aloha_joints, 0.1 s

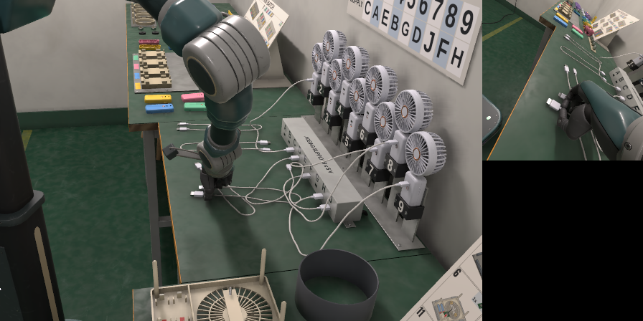R joints -56 54 -5 102 3 -2 42, 188 -335 800, 0 8 -100, 97 22 2, 0, tips 17 42 107, 19 56 107, 7 44 69, -10 40 62, -21 39 56. Torso joints 878. Base. Camera -737 -602 1470, 85 17 -51, 22 -97 4
[-0.971, 0.942, -0.082, 1.786, 0.059, -0.035, 0.736, 0.00, 0.017, 0.042, 0.107, 0.019, 0.056, 0.107, 0.007, 0.044, 0.069, -0.010, 0.040, 0.062, -0.021, 0.039, 0.056, 0.878, 0.000, 0.000, 0.000]

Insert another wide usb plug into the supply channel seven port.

[-1.007, 0.963, -0.054, 1.828, 0.069, -0.065, 0.744, 0.00, 0.022, 0.066, 0.087, 0.024, 0.034, 0.090, 0.007, 0.044, 0.066, -0.010, 0.040, 0.059, -0.021, 0.039, 0.054, 0.878, 0.000, 0.000, 0.001]
